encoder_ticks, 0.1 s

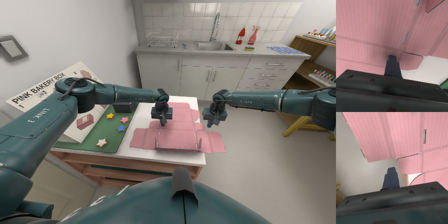R joints 91 28 -119 73 -83 60 -137, 557 -190 21, 7 0 -100, -3 100 0, 0. L joints 86 16 -112 70 -90 64 -122, 545 82 16, 8 0 -100, -3 100 0, 0. Torso joints 395. Base. Head 6 43. Camera 111 8 528, 72 7 -69, 10 -100 0
3078,2365,693,2878,1103,2728,484,0,3023,2228,773,2846,1027,2779,658,0,395,0,0,2048,2113,2542

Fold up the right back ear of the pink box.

3068,2347,675,2867,1108,2707,479,0,3006,2222,768,2830,1021,2766,655,0,399,0,0,2048,2113,2542
